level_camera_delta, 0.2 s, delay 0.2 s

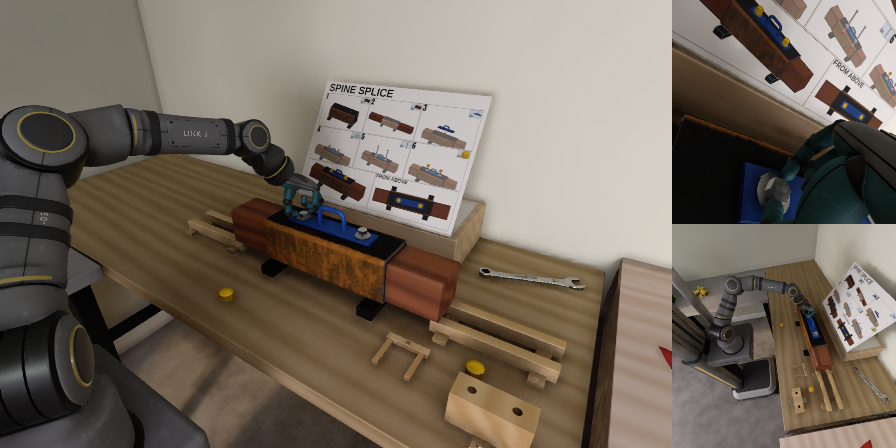R -75 394 752, -1 100 -1, 91 2 41, 12, tips 14 22 91, 15 54 91, 6 38 52. Base. Camera 1348, -1 48 88, 100 2 0

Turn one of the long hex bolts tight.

R501499502501383500502t500499500i499503500m500498506 B500500500
